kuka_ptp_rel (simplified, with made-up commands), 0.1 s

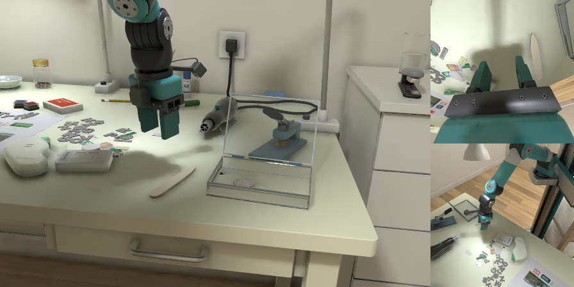R joints -37 59 87 3 29 24, 671 218 815, 11 2 -99, 20 -98 0, 48. Torso joints 685. Camera 281 -455 1076, 58 74 -35, 79 -61 3

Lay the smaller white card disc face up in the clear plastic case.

PTP_REL {A1 -2.82, A2 0.33, A3 -0.95, A4 0.90, A5 -0.08, A6 2.13}
